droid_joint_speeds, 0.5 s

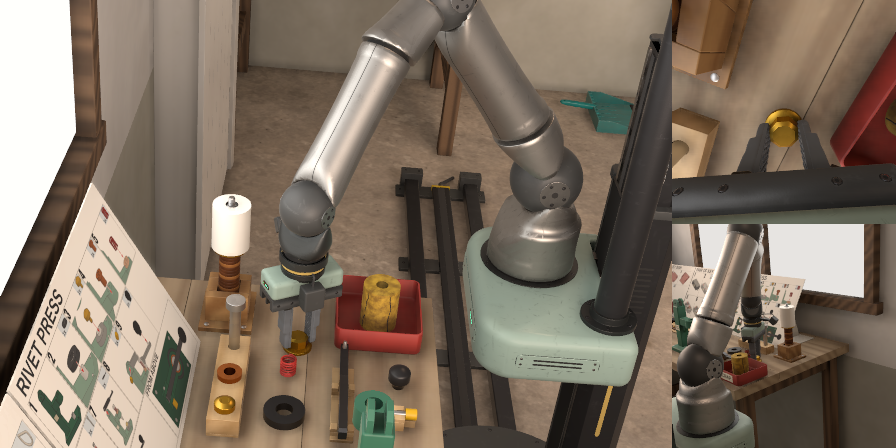R joints -7 31 34 113 -25 44 -62, 420 265 21, 0 0 -100, -88 -47 0, 29. Torso joints 421. Camera 417 1569 1064, -2 -84 -54, -100 -2 8

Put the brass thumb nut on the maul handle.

[0.16, -0.16, 0.20, -0.08, 0.11, 0.25, -0.39, 0.83, 0.000]
